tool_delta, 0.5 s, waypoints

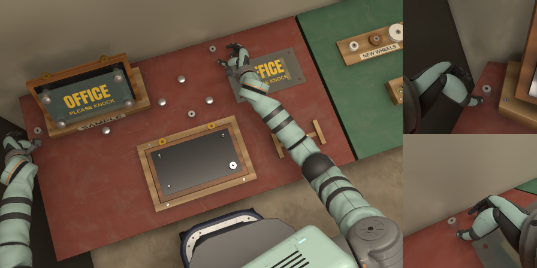R 93 1129 535, -67 62 41, 52 0 85, 29, tips 12 10 104, 13 68 106, 5 36 63. L -501 1112 252, 18 86 47, 93 1 -37, 30, tips 13 -10 104, 13 -69 105, 5 -36 62. Base. Camera 1163, 1 97 23, 100 -2 0

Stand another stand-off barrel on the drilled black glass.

R516500541500500500490t500506500i500493500m500501500 L510500538500500500491t500495500i500506500m500500500 B500500500
